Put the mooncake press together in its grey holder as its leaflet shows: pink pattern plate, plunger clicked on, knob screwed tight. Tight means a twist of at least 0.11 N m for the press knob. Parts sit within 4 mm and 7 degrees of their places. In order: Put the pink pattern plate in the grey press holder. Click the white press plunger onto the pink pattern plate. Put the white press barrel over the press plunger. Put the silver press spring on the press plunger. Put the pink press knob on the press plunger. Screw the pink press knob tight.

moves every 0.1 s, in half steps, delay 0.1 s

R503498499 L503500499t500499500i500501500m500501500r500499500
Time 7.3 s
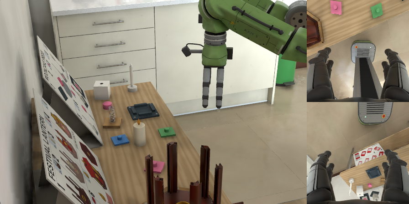C527 R549628606500600500483500401126t518426647i518574647m482574647r482426647e618593584 L539628519500600500517500599126t518574647i518426647m482426647r482574647e606586486

L488510493500496500500t500494500i500506500m500506500r500494500
L465524484500490500500t500488500i500512500m500512500r500488500
L441542474499474497500t500489500i500512500m500512500r500488500
L424556467500456496500t500491500i500511500m500511500r500489500
L417560463500444496500t500494500i500511500m500511500r500489500
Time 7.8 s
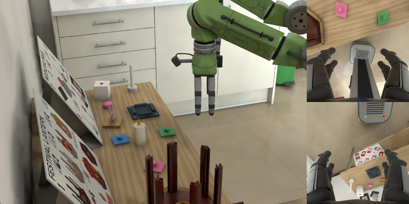C527 R550628606500600500483500401126t518426647i518574647m482574647r482426647e618593584 L530635516502600500503500600108t518562647i518439647m482439647r482561647e601589488

L419558464500438496500t500495500i500511500m500511500r500489500
L424556464502436497500t500495500i500511500m500511500r500489500
L424556464504436498500t500493500i500511500m500511500r500489500
L425560465504440498500t500492500i500511500m500511500r500489500
L429564467504444498500t500491500i500512500m500512500r500488500
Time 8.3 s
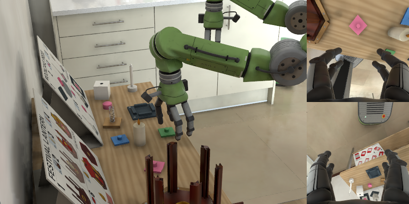C527 R549628606500600500483500401126t518426647i518574647m482574647r482426647e618593584 L509651507507600504449500586082t518552647i518455647m482455647r482546647e582595490

L445560475503458499500t500491500i500512500m500512500r500488500
L468552483502478501500t500491500i500512500m500512500r500488500
L486534492501492503500t500492500i500512500m500512500r500488500
Lt500490500i500512500m500512500r500488500
L503500499t500488500i500506500m500506500r500494500
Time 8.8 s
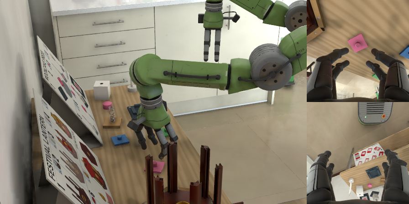C527 R549628606500600500483500401126t518426647i518574647m482574647r482426647e618593584 L498664502508599508429500571051t518539647i518472647m482472647r482528647e570597489

Lt500488500i500505500m500505500r500495500
Lt500491500i500502500m500502500r500498500
R500500500 Lt500491497i500516495m500516495r500484495
L502506501t500497500i500501500m500501500r500499500
L502524501t500494499i500506498m500506498r500494498
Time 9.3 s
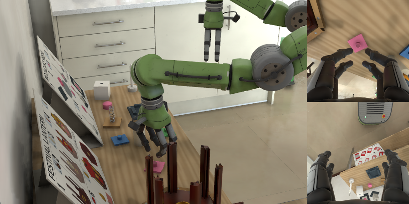C527 R549628606500600500483500401126t518426647i518574647m482574647r482426647e618593584 L499664502507599508430500571023t518523646i518484645m482484645r482516645e571598489

L503540502t500499501i500493502m500493502r500507502
L502544501
L502536501
L503520499
Lt500501500
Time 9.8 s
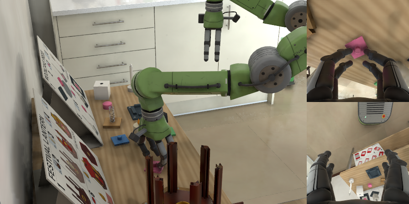C527 R549628606500600500483500401126t518426647i518574647m482574647r482426647e618593584 L499674503508599508429500571026t518521646i518479646m482479647r482521647e570599489

hold
L503502499
Lt500497500i500502500m500503500r500497500
Lt500493500i500504500m500505500r500495500
Lt500496500
Lt500496500i500504500m500505500r500495500
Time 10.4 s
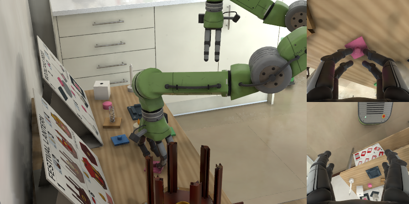C527 R549628606500600500483500401126t518426647i518574647m482574647r482426647e618593584 L499674502507599507429500571020t518517646i518481646m482482647r482518647e570599489

Lt500496500i500504500m500505500r500495500
hold
Li500501500m500503500r500497500
Lt500496498i500507498m500507497r500493497
Lt500491496i500515494m500514493r500486493
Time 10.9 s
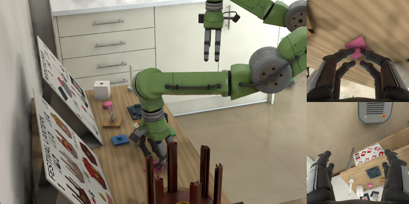C527 R549628606500600500483500401126t518426647i518574647m482574647r482426647e618593584 L499674503507599507429500571014t518514646i518484646m482487647r482513647e570599489

Lt500487494i500521491m500519490r500481490
L503498499m500514493r500486493
L503490499t500487494m500513494r500487494
L503480499
L503468502500498500500
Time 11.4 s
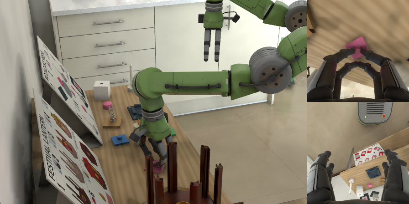C527 R549628606500600500483500401126t518426647i518574647m482574647r482426647e618593584 L499673502507599508430500571011t518512646i518486645m482495643r482506643e570599489

L512460512500496500500
L534458536500488500500
L554460562500480500500
L568468577498472499500
L575476586499468497500
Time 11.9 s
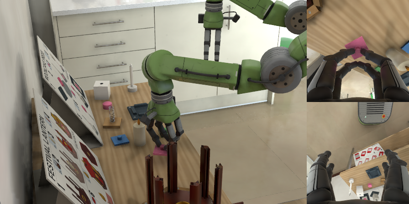C527 R549628606500600500483500401126t518426647i518574647m482574647r482426647e618593584 L506663511506600508422499563011t518512646i518486645m482495643r482506643e577600490

L578482588501466498500
L578486588501466498500
L577486587501468498500
L576486589501470498500
L575488586503474499500
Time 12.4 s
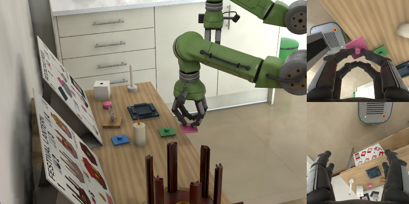C527 R549628606500600500483500401126t518426647i518574647m482574647r482426647e618593584 L526658535503600509407500537011t518512646i518486645m482495643r482506643e591603493

L568490577503480499500
L555492560501488498500
L538494541
L520496521
hold
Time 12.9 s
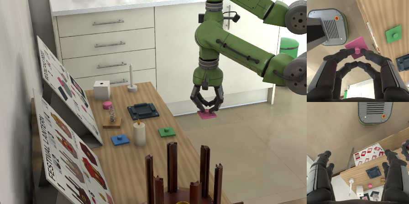C527 R549628606500600500483500401126t518426647i518574647m482574647r482426647e618593584 L540656551502600509403500525011t518512646i518486645m482495643r482506643e596605495

hold
hold
hold
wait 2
L504498498
hold
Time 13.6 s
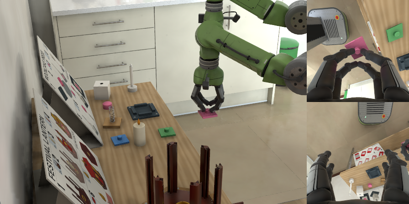C527 R549628606500600500483500401126t518426647i518574647m482574647r482426647e618593584 L540656551503599510403500525011t518512646i518486645m482495643r482506643e596605495

hold
hold
B503499500
B510495500
B521489500
B531484500
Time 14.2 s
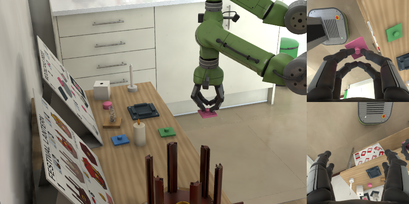C527 R549628606500600500483500401126t518426647i518574647m482574647r482426647e616593585 L540656551502599510403500525011t518512646i518486645m482495643r482506643e595605496

L491504507 B540480500
B547477500
B553474500
B556473500
B556472500
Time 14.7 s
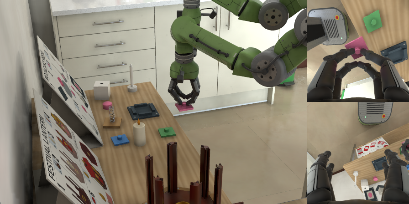C527 R528628621500600500483500401126t518426647i518574647m482574647r482426647e597593599 L519656566503599510403500525011t518512646i518486645m482495643r482506643e575605510

B554473500
B551475500
B545478500
B537481500
B529485500
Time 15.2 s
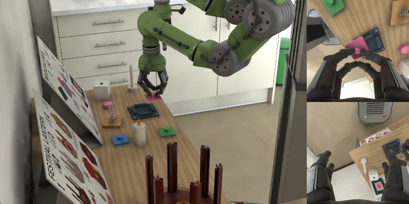C527 R503629640500600499483499401126t518426647i518574647m482574647r482426647e572593617 L494656585503599510403500525011t518512646i518486645m482495643r482506643e550605528

B519490500
B509496500
hold
hold
hold
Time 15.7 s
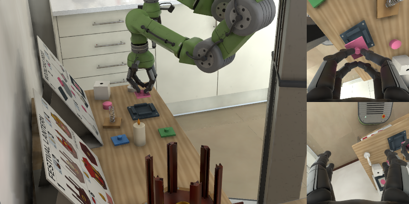C527 R495629645500600499483499401126t518426647i518574647m482574647r482426647e564593623 L486656590503599510403500525011t518512646i518486645m482495643r482506643e543605534

hold
hold
hold
hold
hold
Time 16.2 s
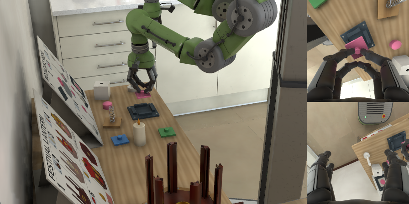C527 R495629645500600500483500401126t518426647i518574647m482574647r482426647e564593623 L486656590503599510403500525011t518512646i518486645m482495643r482506643e542605534

hold
L501514498
L500532500
L500540500
L500538500502498501500
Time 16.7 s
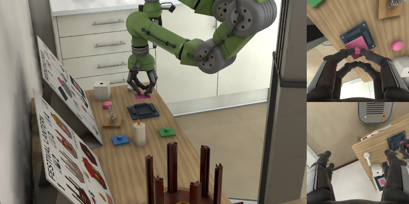C527 R495628645500600500483500401126t518426647i518574647m482574647r482426647e564593623 L486660590503599510403500525011t518512646i518486645m482495643r482506643e542605534

L501538498
L502534497
L501530498
L501526498
L501516498
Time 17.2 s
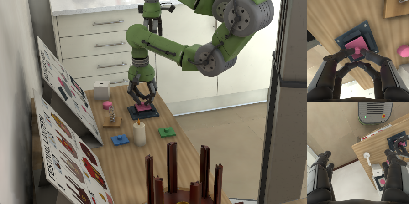C527 R495628645500600500483500401126t518426647i518574647m482574647r482426647e564593623 L486669590503599510403500524011t518512646i518486645m482495643r482506643e543607533

hold
hold
L503498499
R498500496500498500500t500503500i500498500m500498500r500502500 Lt500490496i500515494m500510495r500490495
R477510489500492500500t500508500i500492500m500492500r500508500 Lt500497499i500505499m500503499r500497499
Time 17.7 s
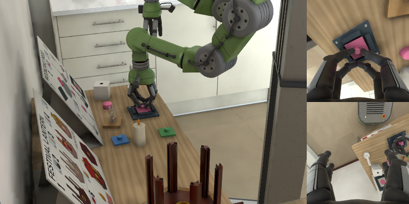C527 R495628645500600500483500401126t518426647i518574647m482574647r482426647e564593623 L486672590502599510403500524011t518512646i518486645m482495643r482506643e543608533

R451520476500480500500t500512500i500488500m500488500r500512500e464504506 Lt500501500i500499500m500499500r500501500
R427530466500462500500t500510500i500489500m500489500r500511500e450496506 Lt500501500i500499500m500499500r500501500
R414536461501446503500t500508500i500489500m500489500r500511500e441496502 Lt500502500i500498500m500498500r500502500
R413542458501442503500t500506500i500489500m500489500r500511500e437502500 Lt500502500i500498500m500498500r500502500
R423546462501448503500t500505500i500489500m500489500r500511500 L501494498t500506500i500494500m500492501r500508501
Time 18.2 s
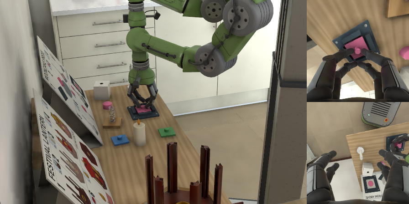C527 R478636638501600500515500401101t518441647i518558647m482558647r482442647e553593625 L486672590502599510403500524016t518515646i518484646m482492644r482508644e543608533

R448544474500466504500t500505500i500489500m500489500r500511500 L502472497i500494500m500490502r500510502
R476538486500484504500t500507500i500489500m500489500r500511500 L501448491i500496500m500490502r500510502
R494524494t500508500i500489500m500489500r500511500 L495438462497500501500m500493502r500507502
Rt500509500i500489500m500489500r500511500 L488438430t500501500m500495501r500505501
Rt500509500i500488500m500488500r500512500 L481446405496500500500
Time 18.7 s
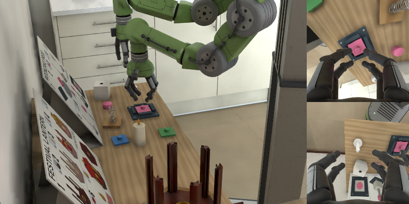C527 R469645633501600500535500406074t518451647i518541647m482541647r482459647e544596624 L485661585502600510403499524027t518521646i518478646m482481646r482519646e544607532

Rt500509500i500488500m500488500r500512500 L478458392493500500500
Rt500508500i500487500m500487500r500513500 L476464386493500500500
Rt500511500i500488500m500488500r500512500 L476468386493500500500
Rt500512499i500494499m500494499r500506499 L476470386493500500500
Rt500513499i500495499m500495499r500505499 L477472385492500502500
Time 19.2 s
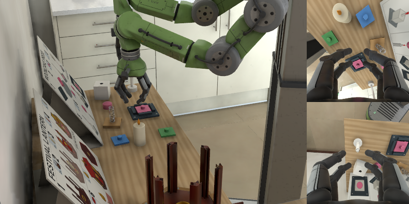C527 R469645633500600500535500406042t518466647i518524647m482524647r482476647e544596624 L479651557501600506403500524027t518521646i518478646m482479646r482521646e548603526

Rt500506499 L478472383492500502500
Rt500507498i500485496m500485496r500515496 L480474384493500500500
Rt500501500i500499500m500499500r500501500 L479478386493500500500
Rt500503501 L481482394
Rt500502501 L485484415
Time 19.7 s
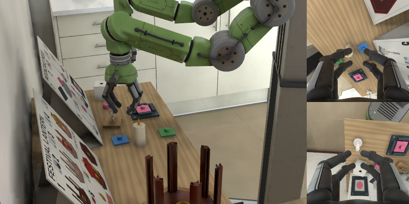C527 R469645633500600500535500406023t518477646i518515645m482515645r482485645e544596624 L472644527500600502403499524027t518521646i518478646m482479646r482521646e548599524

Rt500501500i500499500m500499500r500501500 L492488439
Rt500511496i500483494m500483494r500517494 L496494467
Rt500501500i500501500m500501500r500499500 L500498488
L501498498497500501500
Ri500510503m500510503r500490503
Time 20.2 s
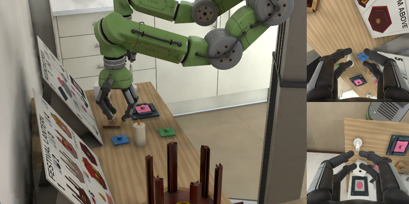C527 R469645633500600500535500406014t518483645i518513644m482513644r482487644e544596624 L470642516500600501403500524027t518521646i518478646m482479646r482521646e545597523

hold
hold
L503500499
R503498499
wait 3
R502524501
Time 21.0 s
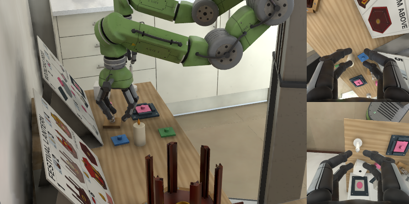C527 R469645633500600500535500406024t518479646i518520646m482520646r482480646e544596624 L470642516500600500403500524027t518521646i518478646m482479646r482521646e545597523

R502550501
R501566498
R501568498
R503570499
R503568499
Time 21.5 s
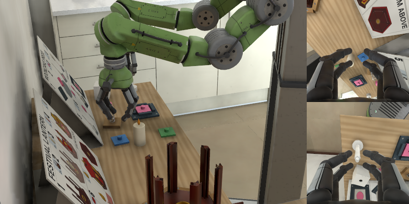C527 R469660633501600500535500406024t518479646i518520646m482520646r482480646e545600624 L470642516500600500403500524027t518521646i518478646m482479646r482521646e545597523

R503556499
R503544499
R502524501
hold
hold
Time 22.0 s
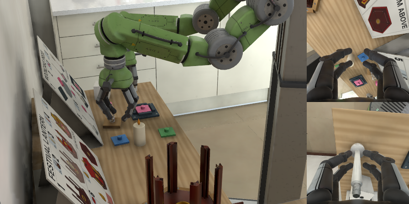C527 R469672633500600500535500406024t518479646i518520646m482520646r482480646e545604624 L470642516500600500403500524027t518521646i518478646m482479646r482521646e545597523

R503498499
Rt500502500i500498500m500498500r500502500
Rt500504500i500496500m500496500r500504500
hold
Rt500504500i500496500m500496500r500504500
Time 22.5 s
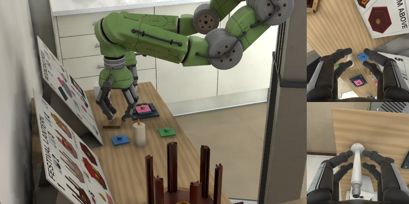C527 R469671633500600500535500406019t518482646i518518646m482518646r482482646e545604624 L470642516500600500403500524027t518521646i518478646m482479646r482521646e545597523

Rt500504500i500496500m500496500r500504500
Rt500504500i500496500m500496500r500504500
R502496501t500504500i500496500m500496500r500504500
R501476498t500501500i500499500m500499500r500501500
R503454490500498500500t500506497i500490496m500491496r500509496
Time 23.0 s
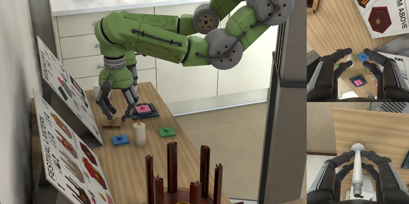C527 R469671633500600500535500406010t518487647i518513647m482512646r482488646e545604624 L470642516500600500403500524027t518521646i518478646m482479646r482521646e545597523

R512446463500486500500t500512494i500481491m500483492r500517492
R523450430500474500500t500516492i500477488m500478489r500522489
R530462402500462500500t500515493m500484492r500516492
R533474385500452500500t500515493i500478489m500484492r500516492
R534484379499448497500
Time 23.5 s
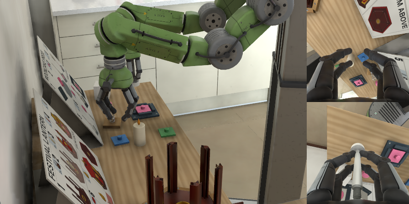C527 R473659617499600501554501416006t518489645i518511645m482505643r482495643e550602621 L471642516500600500403500524027t518521646i518478646m482479646r482521646e545597523

R534490379499448497500
R533496380498450499500
R534502388498456499500
R525516417498470499500
R516526449497484501500
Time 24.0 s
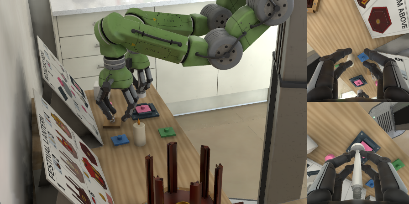C527 R482658586500600501585501447006t518489645i518511645m482505643r482495643e553602615 L470642515500600500403500524027t518521646i518478646m482479646r482521646e545597523

R509522477497492501500
hold
hold
hold
R502512501
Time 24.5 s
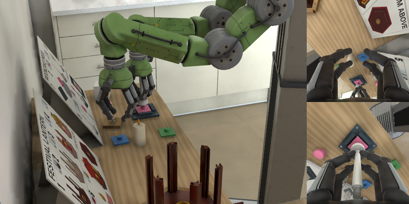C527 R483662582500600500587500451006t518489645i518511645m482505643r482495643e553603614 L470642516500600500403500524027t518521646i518478646m482479646r482521646e545597523

R501526503498502499500
R501530503
R502526501
R503520502
R502516501
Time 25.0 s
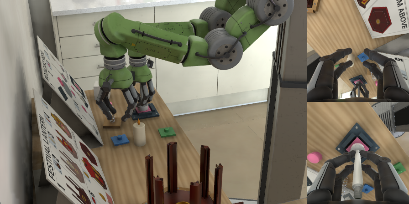C527 R483668582500600500587499450006t518489645i518511645m482505643r482495643e553604614 L470642515500600500403500524027t518521646i518478646m482479646r482521646e545597523

R503520502
R503522502
R503522502
R503518502
R504508500
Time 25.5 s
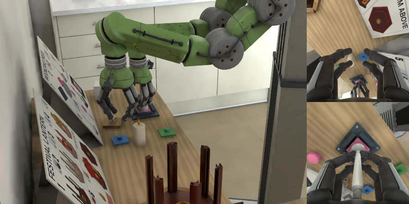C527 R482668582500600500587500450005t519490645i518511645m482505643r482495643e553604613 L471642516500600500403500524027t518521646i518478646m482479646r482521646e545597523

R506498501
R503488502
R503482502 L502498501
R503482499
hold
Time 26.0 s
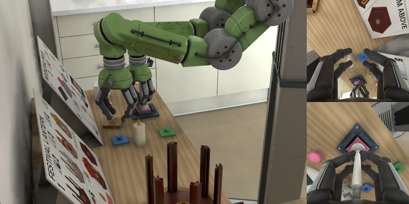C527 R482666582500600500587499450006t518489645i518511645m482505643r482495643e553604614 L470642515500600500403500524027t518521646i518478646m482479646r482521646e545597523

hold
hold
R501502503
R501510503
R502516501
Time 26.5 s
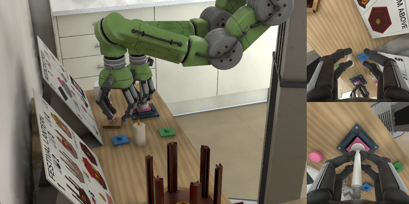C527 R483666582500600499587499450006t518489645i518511645m482505643r482495643e553604614 L470642516500600500403500524027t518521646i518478646m482479646r482521646e545597523

R502516501
R502514501
R503516502
R503520502
R503524502
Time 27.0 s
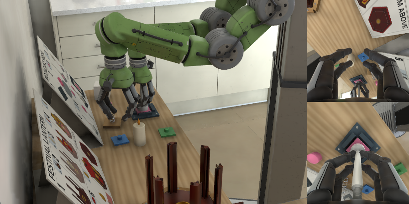C527 R482668582500600500587500450005t519490645i518511645m482505643r482495643e553604614 L471642516500600500403500524027t518521646i518478646m482479646r482521646e545597523

R503528502500498500500
hold
hold
R505516503
R505502503
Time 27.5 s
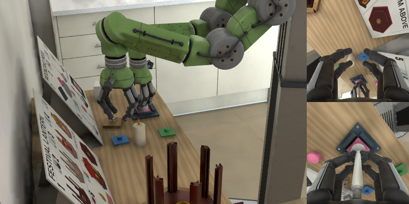C527 R482669582499600501587501451005t519490644i518512644m482505643r482495643e553604613 L471642516500600500403500524027t518521646i518478646m482479646r482521646e545597523

R505492503
R503484502
R504484500
R504490500
hold
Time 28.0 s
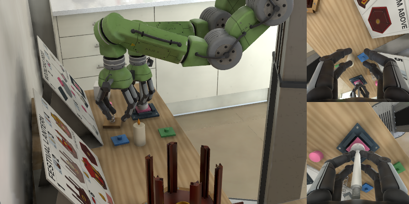C527 R483666582500600500587500451006t518489645i518511645m482505643r482495643e553604614 L470642516500600500403500524027t518521646i518478646m482479646r482521646e545597523

hold
hold
R500508500
R500518500
R502520501
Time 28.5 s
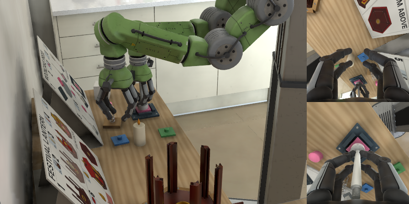C527 R482667582500600500587500451006t518489645i518511645m482505643r482495643e553604614 L470642516500600500403500524027t518521646i518478646m482479646r482521646e545597523

R503516499
R504520500
R504524500
R503530502
R504534500
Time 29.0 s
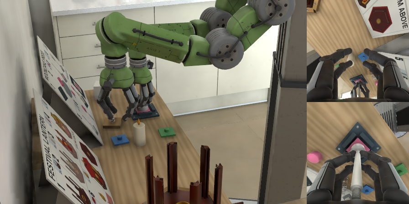C527 R482669582499600500587501451005t519490644i518511644m482505643r482495643e553604613 L471642516500600500403500524027t518521646i518478646m482479646r482521646e545597523

R506534501
R506532501
R506520501
R506506501
R506494501
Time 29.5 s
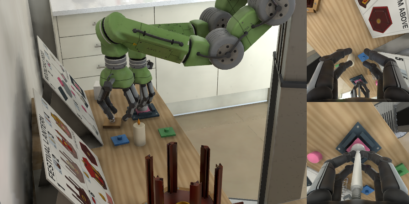C527 R482669582499600501587501451005t519490644i518511644m482505643r482495643e552604613 L471642516500600500403500524027t518521646i518478646m482479646r482521646e545597523

R505484503
R503484502
hold
R504496500
hold
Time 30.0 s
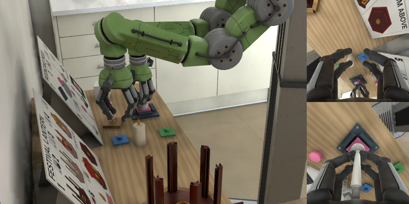C527 R483666582500600500587500451006t519489645i518511645m482505643r482495643e553604614 L470642515500600500403500524027t518521646i518478646m482479646r482521646e545597523

hold
hold
R502504501
R502508501500498500500
R502510501
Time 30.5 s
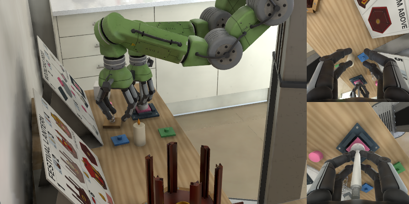C527 R483667582500600500587500451006t519489645i518511645m482505643r482495643e553604614 L470642516500600500403500524027t518521646i518478646m482479646r482521646e545597523

R502508501
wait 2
R502502501t500512495i500483493m500488494r500512494
Rt500504498i500494498m500496498r500504498
Rt500499500i500501500m500501500r500499500
Rt500499500i500501500m500501500r500499500
Rt500498500i500501500m500502500r500498500
R503496499t500498500i500502500m500502500r500498500
